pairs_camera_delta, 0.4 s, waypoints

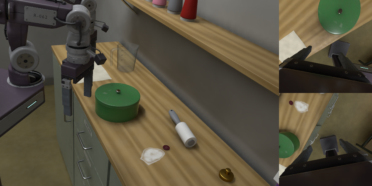R -192 27 868, -11 85 51, -32 45 -83, 110. L -239 -133 1233, -11 86 50, -32 45 -83, 110. Camera 718, 11 -86 -51

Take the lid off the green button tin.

R: position x=-2 y=+15 z=+8 | L: position x=-2 y=+15 z=+8
